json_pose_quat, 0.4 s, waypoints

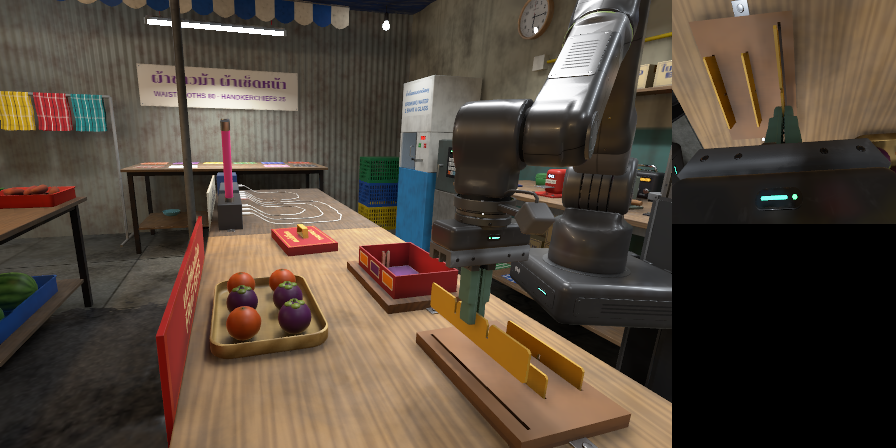R 420 372 97, 0 1 -100, 94 34 0, 2. Base. Camera 569 815 316, 6 -97 -24, -100 -7 1
{"arm": {"position": [0.420, 0.372, 0.097], "rotation": [0.002, -0.573, -0.820, -0.002], "gripper": 0.002}, "base": [0.000, 0.000, 0.000]}

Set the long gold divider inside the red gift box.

{"arm": {"position": [0.442, 0.233, 0.120], "rotation": [0.002, -0.573, -0.820, 0.000], "gripper": 0.000}}
